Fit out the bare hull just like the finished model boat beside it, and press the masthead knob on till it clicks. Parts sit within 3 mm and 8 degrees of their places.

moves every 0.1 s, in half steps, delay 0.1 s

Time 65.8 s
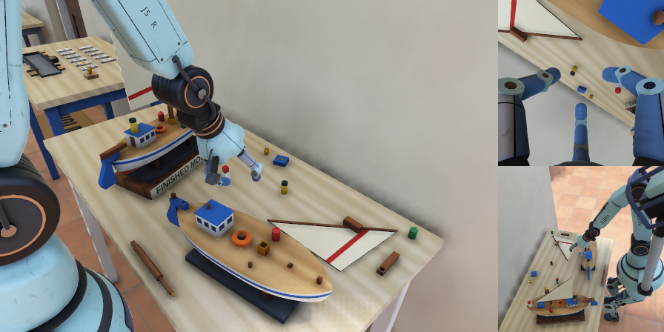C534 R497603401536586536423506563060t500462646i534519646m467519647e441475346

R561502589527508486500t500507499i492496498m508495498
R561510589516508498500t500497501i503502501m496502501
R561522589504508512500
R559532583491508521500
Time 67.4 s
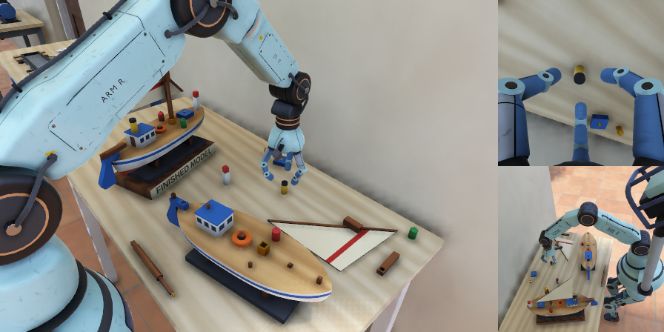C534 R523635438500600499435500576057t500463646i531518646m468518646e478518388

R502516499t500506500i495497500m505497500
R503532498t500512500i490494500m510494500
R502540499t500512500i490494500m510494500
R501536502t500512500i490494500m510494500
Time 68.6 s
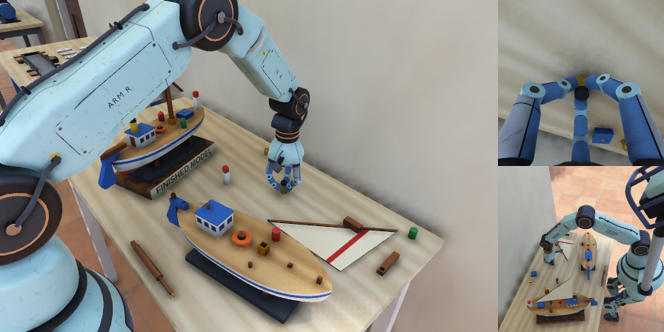C534 R524644438500600500435500576012t500487646i513507646m487507646e480523390

hold
R500478500503500498500
R499454498507500495500
R494428492517498486500
R488410484529496475500
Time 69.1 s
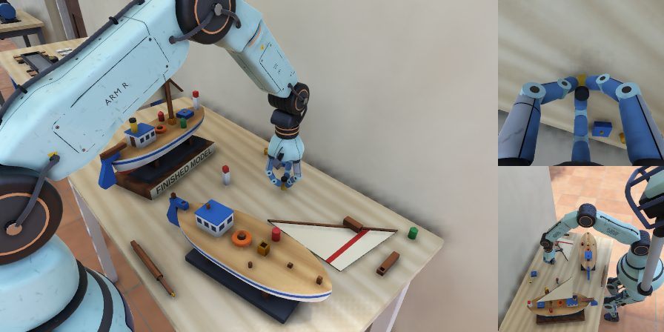C534 R524640438502600502435500576012t500487646i513507646m487507646e478519389

R479400474536494467500
R469404463536494464500
R461414452533494467500
R452422443528492470500
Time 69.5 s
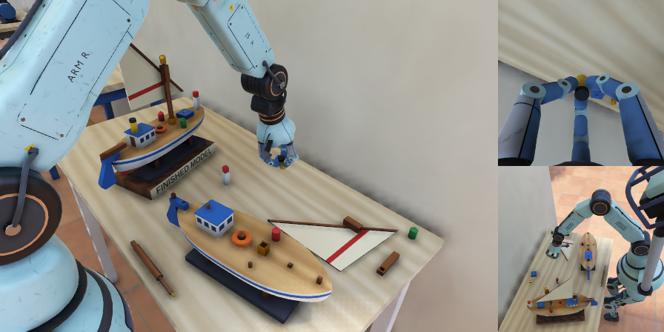C534 R520619434524593526432497573012t500487646i513507646m487507646e466495374

R445430434520492476500
R442440429512492482500
R436450425503494490500
R434460422493494497500
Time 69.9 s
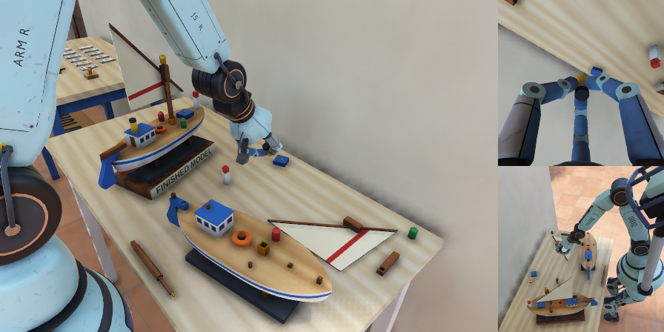C534 R509603421539582543427499568012t500487646i513507646m487507646e450480357

R433470420485494506500
R432476418478494514500
R432486418469494522500
R432496418462494530500
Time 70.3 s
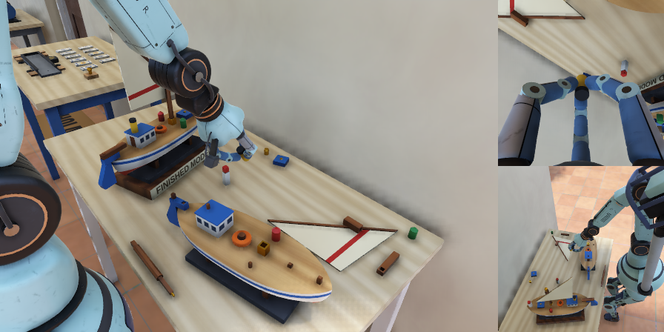C534 R494595403535586537424503565012t500487646i513507646m487507646e435473341

R440512427457494536500
R450528440457496536500
R469542463463498531500
R486546483475498523500
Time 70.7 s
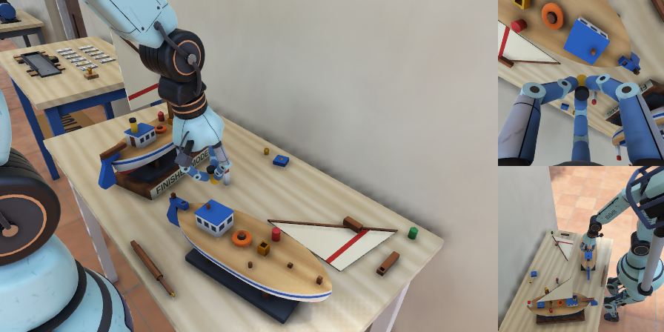C534 R480598387513598512421503561012t500487646i513507646m487507646e431472337

R497530495488498514500
R499510498i485492491m514490491
R499500498498500501500
hold
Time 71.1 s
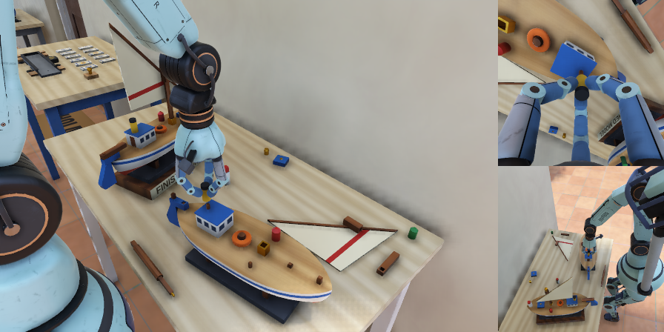C534 R478604384502600501420501560012t500487646i513507646m487507646e438474344

hold
R503506500
R503512500
R503514500
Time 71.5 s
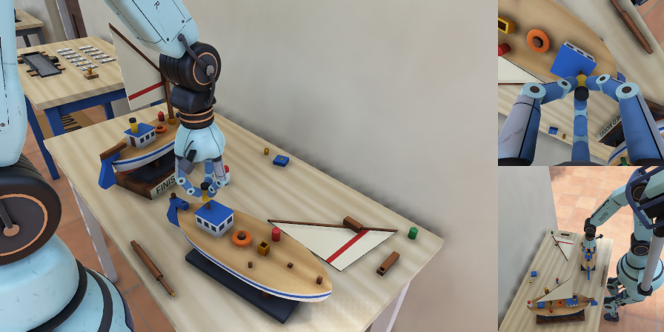C534 R478604384502600500420501560012t500487646i512507646m486507646e439474345

R500514500
R500514500
R500514500
R500514500
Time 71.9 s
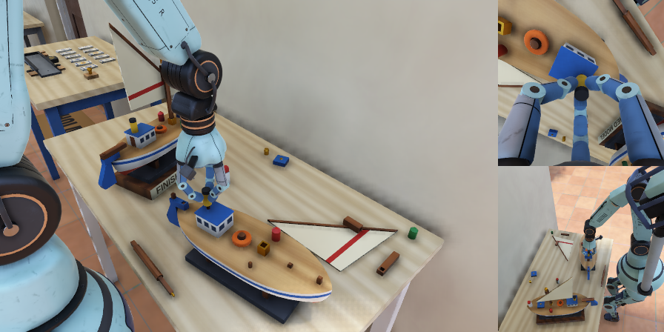C534 R479608384502600500420501560012t500487646i512507646m486507646e441475347

R500512500
R500510500
R500508500
hold
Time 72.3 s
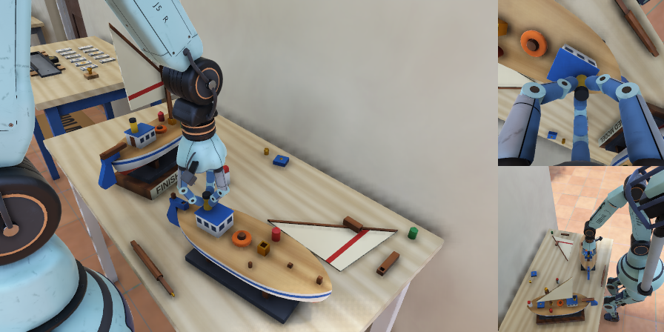C534 R479610384502600500420501560012t500487646i512507646m486507646e443476349

Ri486492492m515492491
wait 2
R500500500t500506497i493496496m508496496
Rt500499500i499500500m500499500
R500498500t500498500i502501500m498501500
R500494500t500496500i503502500m497502500
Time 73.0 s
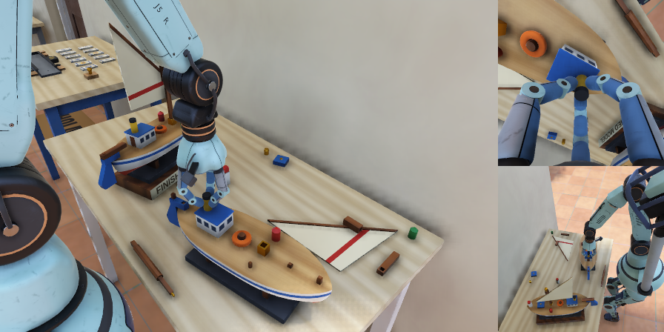C534 R479610384502600500420501560014t500486646i513508646m486507646e443476349

R500478500t500489500i509505500m491506500
R501458502500500497500t500486500i512506500m489507500
R501438512512500489500t500490501i509505501m492505501
R500430527526500479500
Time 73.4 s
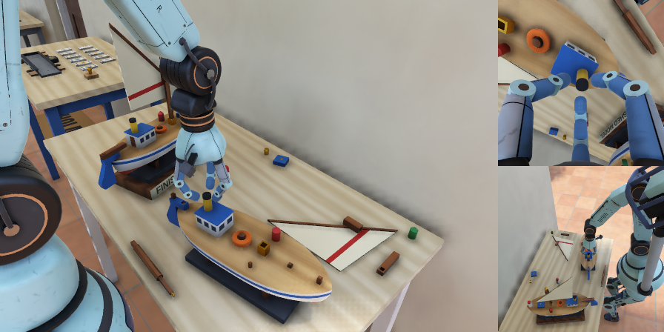C534 R479604385503600501420502560036t500474646i522513646m477513646e440474345

R500448559537500473500
R502476589543500474500
R506500609540502481500
R507516613535504490500
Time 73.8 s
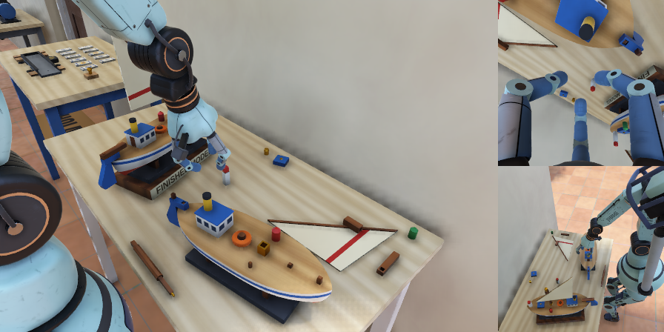C534 R480595400522594528420500561041t500472647i525514647m475514647e430472335

R506528609524508500500
R505536610516510508500
R506544611503512515500
R506552609490514520500
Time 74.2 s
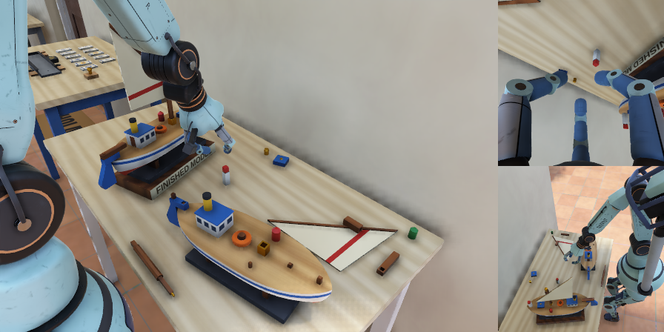C534 R482601424522589540424490565041t500472647i525514647m475514647e439475349

R505564600477514524500
R505574590469514525500
R505582573463512524500
R504586554461510521500
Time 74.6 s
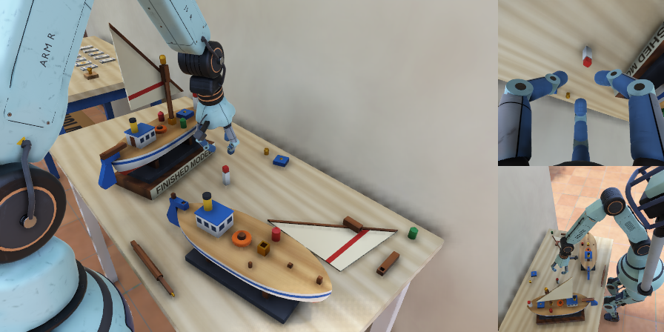C534 R483615444509597520434491574041t500472647i525514647m475514647e450487374

R502578530469508515500
R502558513481506508500
R501530502
hold
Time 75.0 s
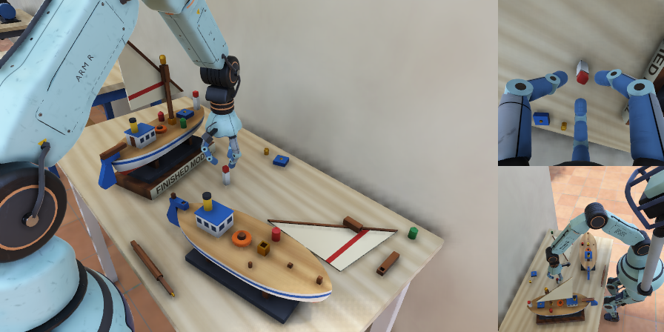C534 R483630449500600500438500579041t500472647i525514647m475514647e457505392

hold
R500500500500500500500
hold
hold
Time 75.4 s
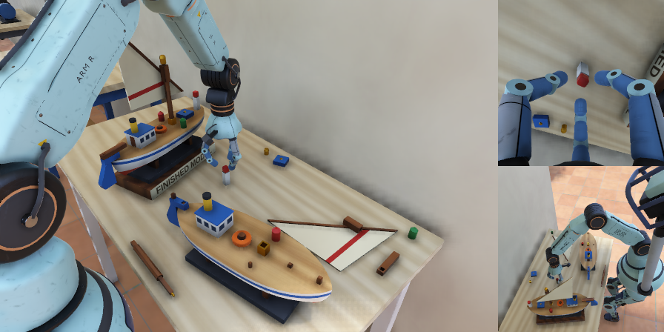C534 R483631449500600500438500579041t500472647i525514647m475514647e458506393

R501520502500498500500t500506500i495497500m505498500
R504540502500496500500
R504550502500496500500m505497500
R500546500t500506498i492495497m508495497
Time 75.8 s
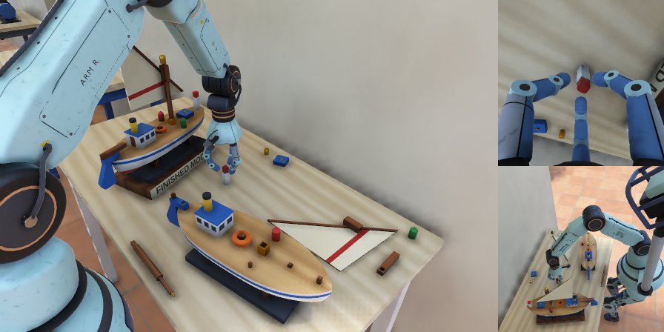C534 R483636449500600500437500578032t500477647i521512647m478513647e459508394

R499532498t500500499i499499500m502499500
R500514500t500499500
R500504500
hold
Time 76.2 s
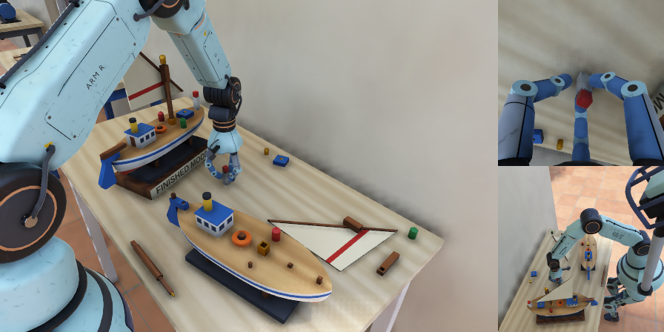C534 R483642449500600500437500577027t500478646i519510646m482511647e460513397

hold
Rt500509500i494497500m505497500
Rt500510501
Rt500511500
hold
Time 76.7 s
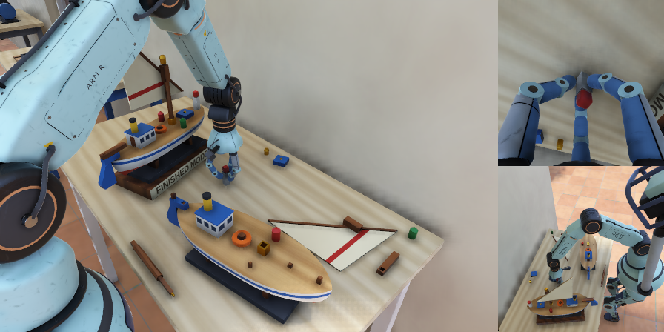C534 R483642449500600500437500577017t500485647i515509647m485509647e460513397

Ri497499499m503498499
Rt500502500i496498499m505498499
Rt500503499i495498498m507497498
Rt500504498i494498498m508497497
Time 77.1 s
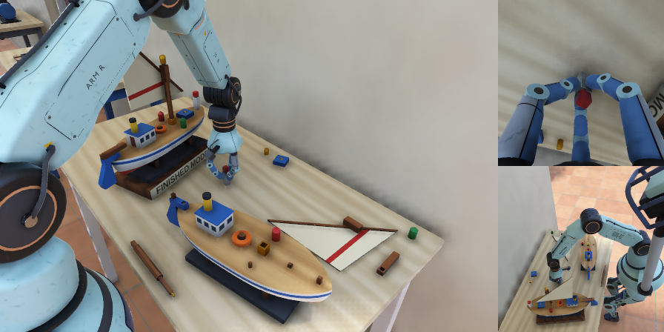C534 R483642449500600500437500577013t500489647i514508647m485508647e460513397

Rt500505498m509497497
Rt500506498i493498497m509497496
hold
hold
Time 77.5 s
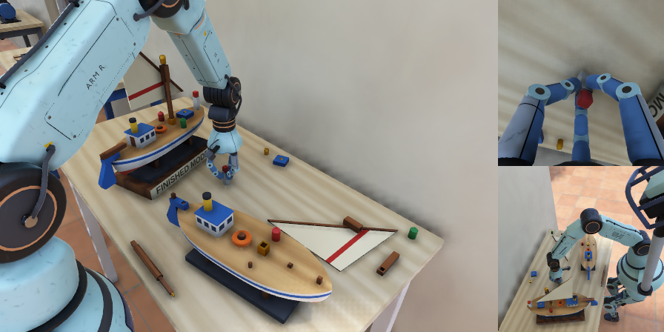C534 R483642449500600500437500577012t500491647i514508647m486508647e460513397

R502478499503500498500
R504454495508502497500
R519432482519508492500
R536422464532516487500
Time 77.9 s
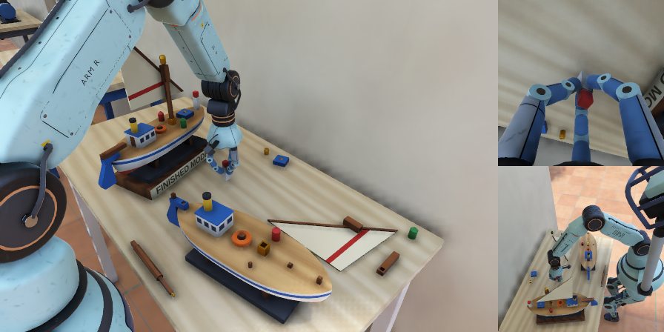C534 R484636448502600504438498578012t500491647i514508647m487509647e459508394

R552422448540522481500
R561432434541526478500
R565444429539528479500
R564450425536530479500
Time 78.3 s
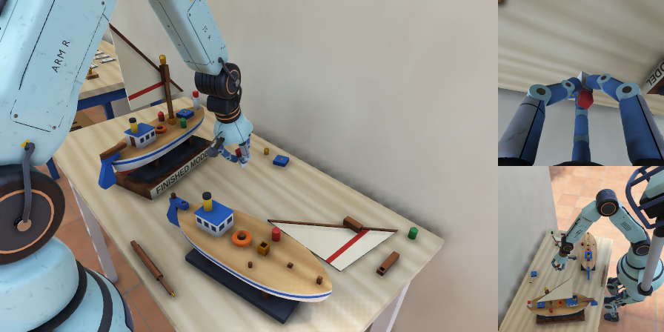C534 R496619437519593531450482585012t500491647i514508647m487509647e457492377

R565454419531530478500
R566458413526530479500
R564464410522532482500
R558466412515534487500
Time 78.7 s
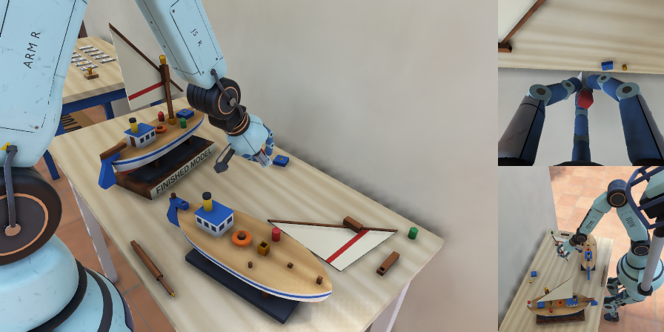C534 R510609420541580544466468589012t500491647i514508647m487509647e455484362

R556466406510534493500
R552468404505534497500
R548472402501534502500
R543476403497534510500
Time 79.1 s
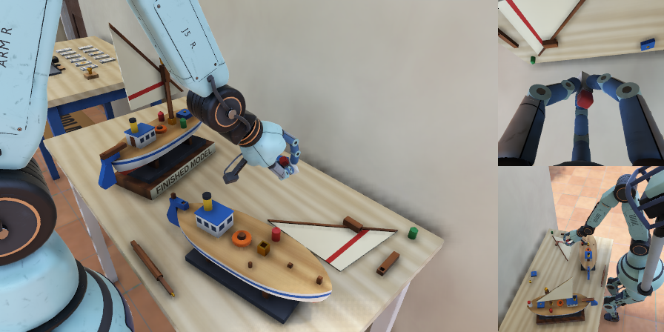C534 R522602399555575538487463592012t500491647i514508647m487509647e452479353

R539478400493536517500
R535480394492538523500
R528486391491536531500
R526492388490536537500
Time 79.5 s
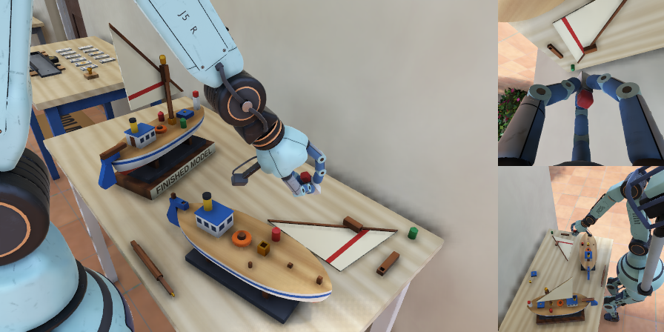C534 R529598377552583520516467593012t500491647i514508647m487509647e448476345

R518500388490536544500
R511514391491534549500
R504532409492530550500
R500550428493524549500
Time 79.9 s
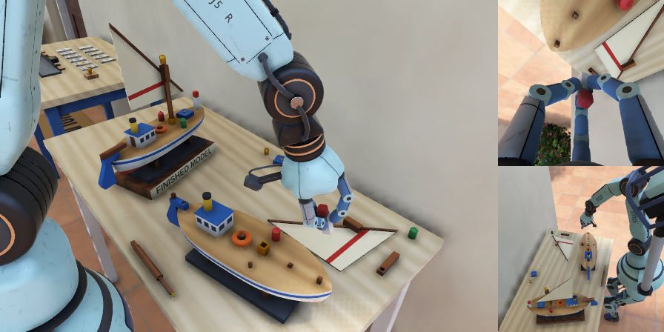C534 R532599353526597505547483586012t500491647i514508647m487509647e452477342

R499556454494516539500
R499552478497508527500
R498532494499504513500
R498512501
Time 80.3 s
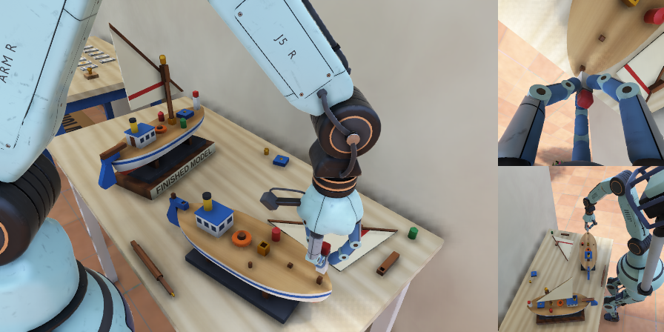C534 R531610345500600501558499581012t500491647i514508647m487509647e468484341

hold
hold
R500506497499502498500
R499512496500504497500
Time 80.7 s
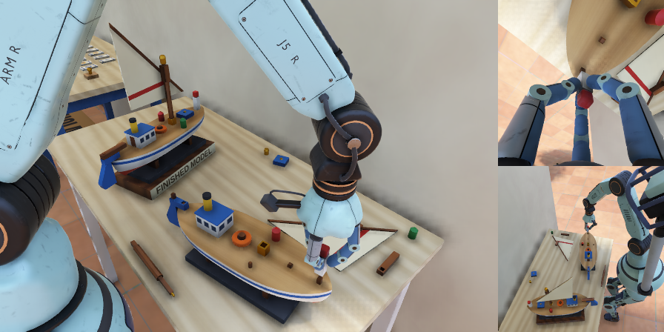C534 R530611345500600501559499581012t500491647i514508647m487509647e470485341

R500514497
R500512500502500499500
R500512500
R500514500
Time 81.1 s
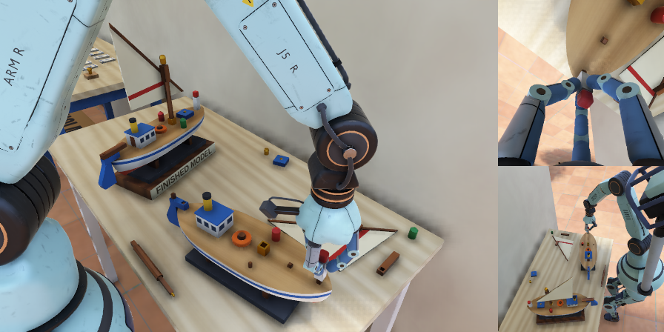C534 R530614344502600501560498580012t500491647i514508647m487509647e471486341

R500518500
R500518500
R500514500
R500508500
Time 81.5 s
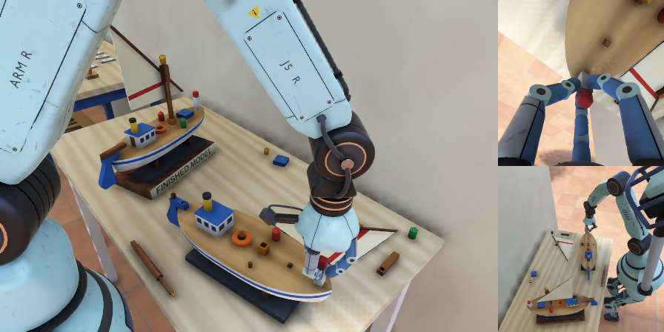C534 R530618344502600501560498580012t500491647i514508647m487509647e473487342

R500504500
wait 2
Rt500499500i499500500m500499500
R500500500t500501500i499500500m500500501
Rt500498500i502501500m498501500
R500496500t500496500i503502500m497502500
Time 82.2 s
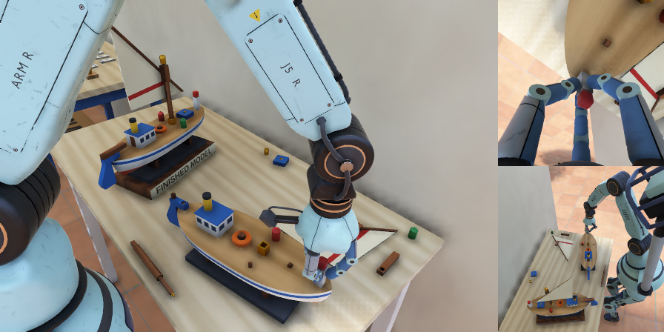C534 R530618344502600502560498580013t500490647i515509647m485509648e474488342

R500478500t500486499i509505499m492505498
R500456500t500476500i518511499m482510499
R504432502500502490500t500477499i515509499m485508499
R511416509502504479500t500485500i509505500
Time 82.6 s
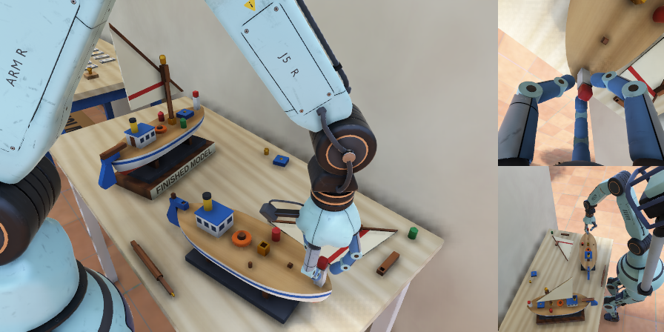C534 R530613344502600501560498580032t500478647i522513647m479513647e471486341

R529426526506504464500
R547450542507506451500t500499500
R566470554509510444500
R575484560515510445500
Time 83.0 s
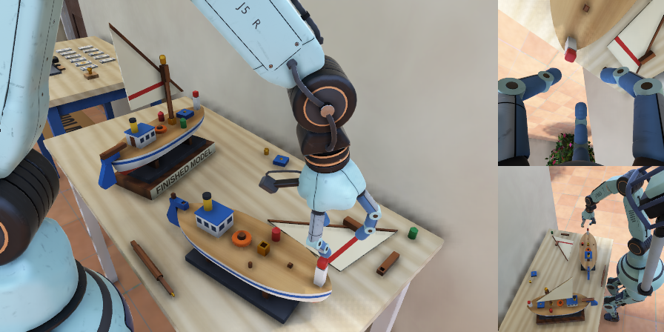C534 R537598350527596504560480578057t500463647i531518647m468518647e457479341

R575494560518512453500
R567500553518514463500
R570504556522514469500
R578510565527516476500
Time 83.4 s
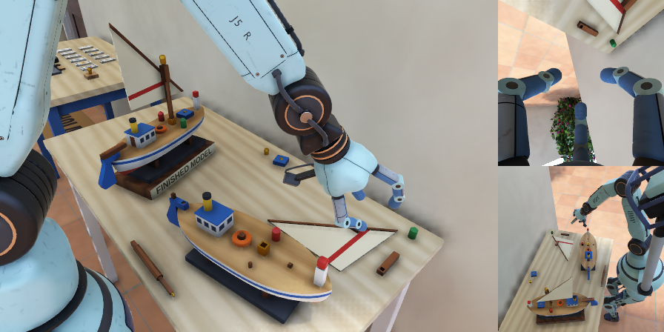C534 R554596362559580510555452568057t500464647i531518647m468518647e459480344

R586518572528518485500
R587526570529520496500
R588534568527520507500
R585540564524520520500
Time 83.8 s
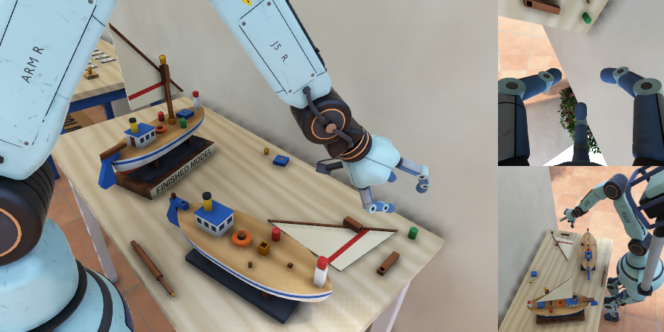C534 R572599376569571516557434549057t500464647i531518647m468518647e473489350

R581550562522520531500
R574560558517520542500
R563568551510518545500
R551574540507514544500
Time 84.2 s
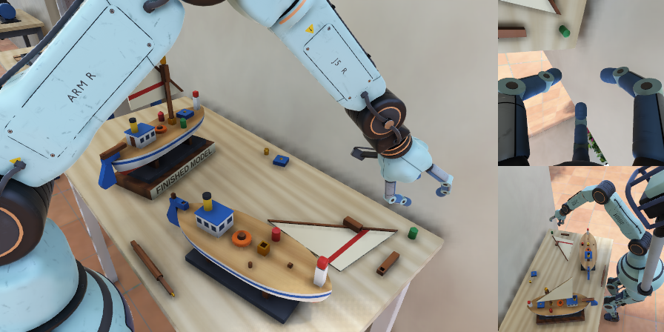C534 R589609388555581519576442529057t500464647i531518647m468518647e488504356

R539580526504512544500
R527580517501510539500
R517576510501508532500
R509566506500506520500
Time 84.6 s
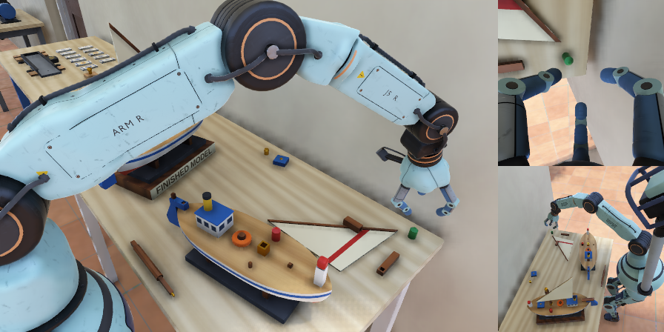C534 R597626395528595517593469519057t500464647i531518647m468518647e504530360

R504546502500502510500
R501520502501500504500
hold
hold
